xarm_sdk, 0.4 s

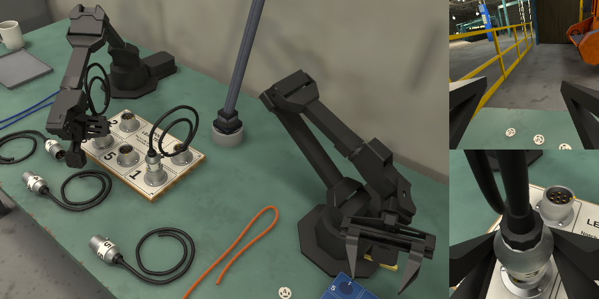R 311 -224 89, -65 -48 -59, -61 79 2, 39. L 249 609 229, 93 37 -6, 35 -91 -20, 66. Camera 634 660 794, -50 -53 -68, -73 68 1
right.set_servo_cartesian([311.4, -224.1, 89.4, 177.6, -53.9, -140.5])
right.set_gripper_position(506)
left.set_servo_cartesian([249.4, 608.7, 229.4, -107.0, -77.7, -51.7])
left.set_gripper_position(850)

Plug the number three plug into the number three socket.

right.set_servo_cartesian([310.2, -224.2, 87.8, 178.1, -53.7, -141.0])
right.set_gripper_position(445)
left.set_servo_cartesian([249.5, 608.6, 229.4, -107.0, -77.7, -51.7])
